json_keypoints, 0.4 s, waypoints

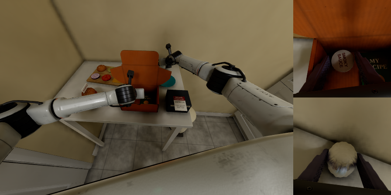R 821 -301 885, 76 0 -65, 0 -100 0, 68. L 543 -25 900, 66 -12 -74, -18 -98 0, 61. Base. Head -13 52. Camera 144 -17 1353, 60 -14 -78, -22 -97 0
{"right": {"points": [729.0, -301.1, 963.1, 820.7, -257.5, 885.5, 820.3, -345.2, 885.4]}, "left": {"points": [464.4, -11.2, 989.5, 535.9, -65.3, 900.0, 550.6, 14.8, 900.2]}, "base": [0.0, 0.0, 0.000], "head": [-0.226, 0.901]}

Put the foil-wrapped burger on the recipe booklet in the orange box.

{"right": {"points": [686.7, -293.5, 1019.8, 778.7, -252.5, 941.4, 776.3, -339.3, 941.3]}, "left": {"points": [458.3, 4.8, 1059.8, 527.4, -52.9, 970.6, 545.7, 26.5, 970.6]}, "head": [-0.224, 0.902]}
